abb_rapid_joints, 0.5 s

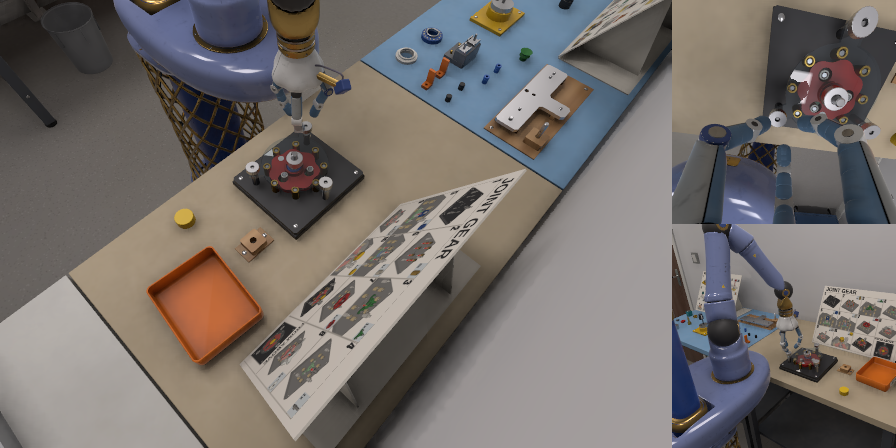R joints -45 16 -61 142 26 33 73, 334 -59 959, 1 -1 -100, -35 -94 0, 35, tips 0 -26 146, 23 13 146, -22 13 146. Torso joints 584. Base. Camera 736 -418 1517, -30 36 -88, 73 68 3
MoveAbsJ [-44.5,15.9,-60.7,141.6,25.8,32.7,73.4], vmax, fine, tool0;
g_MoveTo 35.3;
Set_thumb [0.0,-25.6,146.5];
Set_index [22.5,12.8,146.5];
Set_middle [-22.1,12.6,146.2];
Set_torso [584.2];
Set_base [0.0,0.0,0.0];

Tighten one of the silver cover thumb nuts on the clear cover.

MoveAbsJ [-27.2,13.2,-54.3,136.8,17.8,37.0,34.9], vmax, fine, tool0;
g_MoveTo 35.4;
Set_index [22.5,12.9,146.6];
Set_middle [-22.3,12.6,146.3];
